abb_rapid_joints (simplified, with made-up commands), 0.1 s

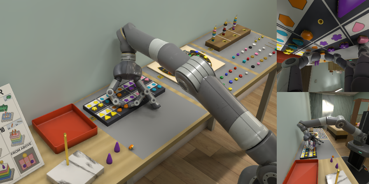R joints 13 55 -32 52 -13 148 62, 638 -161 30, -23 59 -77, -93 -37 -1, 10, tips 0 -19 158, 30 114 166, 0 15 161, -30 119 162. Torso joints 505. Base. Camera 217 899 939, 27 -76 -59, -93 -37 5
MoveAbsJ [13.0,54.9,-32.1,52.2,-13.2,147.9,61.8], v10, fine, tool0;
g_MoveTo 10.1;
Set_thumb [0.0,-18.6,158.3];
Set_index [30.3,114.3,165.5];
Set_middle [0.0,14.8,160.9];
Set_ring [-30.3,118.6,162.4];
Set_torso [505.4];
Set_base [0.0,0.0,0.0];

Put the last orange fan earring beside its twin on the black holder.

MoveAbsJ [13.0,54.9,-32.1,52.3,-13.2,147.8,61.8], v10, fine, tool0;
g_MoveTo 0.0;
Set_thumb [0.0,-17.6,157.3];
Set_index [30.3,114.2,165.6];
Set_middle [0.0,12.8,159.9];
Set_ring [-30.3,117.6,162.4];
